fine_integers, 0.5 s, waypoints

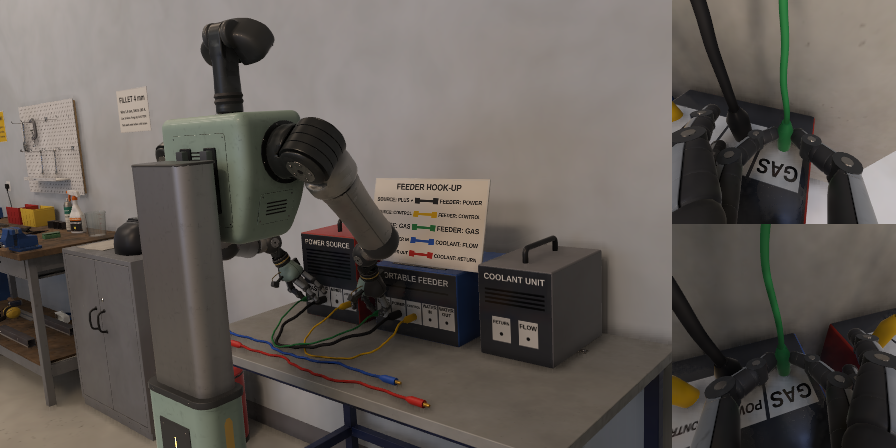R 643 122 79, 40 22 -89, 0 97 24, 11, tips 0 -17 144, 23 78 145, 0 12 146, -23 78 145. L 645 452 79, 41 -21 -89, 2 97 -22, 11, tips 0 16 144, 23 -78 145, 0 -12 146, -23 -77 145. Base. Camera -848 -1182 680, 71 69 -16, 69 -72 -7
64327,12171,7922,640,27111,3292,1078,0,-1651,14387,2303,7772,14472,0,1197,14572,-2303,7770,14497,64523,45247,7917,-355,27009,-3096,1075,0,1626,14389,2303,-7799,14496,0,-1219,14623,-2303,-7742,14532,0,0,0

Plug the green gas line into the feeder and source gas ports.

64071,12118,8758,874,27126,3207,1778,0,-2101,14409,2303,7972,14372,0,1685,14629,-2303,7970,14397,64299,45281,8871,-488,26983,-3092,1786,0,2102,14406,2303,-7809,14489,0,-1695,14578,-2303,-7732,14540,51,5,-4
